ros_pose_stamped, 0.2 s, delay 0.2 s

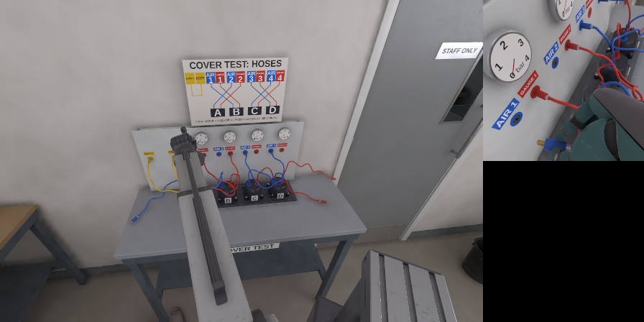R 571 -553 1107, 72 -17 -68, -60 -64 -48, 0, tips 14 39 122, 18 60 122, 7 32 70, -8 29 64, -17 29 65. Base. Head -64 35. Camera -8 90 1696, 35 -74 -58, -90 -43 0
pose: {position: {x: 0.5709, y: -0.5533, z: 1.1074}, orientation: {x: -0.816, y: 0.415, z: -0.391, w: 0.096}}
gripper: {position: 0.0000}
thumb: {thumb_x: 0.0135, thumb_y: 0.0390, thumb_z: 0.1218}
index: {index_x: 0.0180, index_y: 0.0602, index_z: 0.1221}
middle: {middle_x: 0.0066, middle_y: 0.0323, middle_z: 0.0700}
ring: {ring_x: -0.0077, ring_y: 0.0294, ring_z: 0.0642}
little: {little_x: -0.0170, little_y: 0.0293, little_z: 0.0647}
base: {forward: 0.0000, left: 0.0000, turn_left: 0.000}
head: {pan: -1.123, tilt: 0.615}

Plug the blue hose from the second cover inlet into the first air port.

pose: {position: {x: 0.5915, y: -0.5862, z: 1.0785}, orientation: {x: -0.768, y: 0.498, z: -0.398, w: 0.063}}
thumb: {thumb_x: 0.0180, thumb_y: 0.0593, thumb_z: 0.1128}
index: {index_x: 0.0199, index_y: 0.0411, index_z: 0.1150}
middle: {middle_x: 0.0066, middle_y: 0.0325, middle_z: 0.0706}
ring: {ring_x: -0.0079, ring_y: 0.0294, ring_z: 0.0624}
little: {little_x: -0.0149, little_y: 0.0302, little_z: 0.0647}
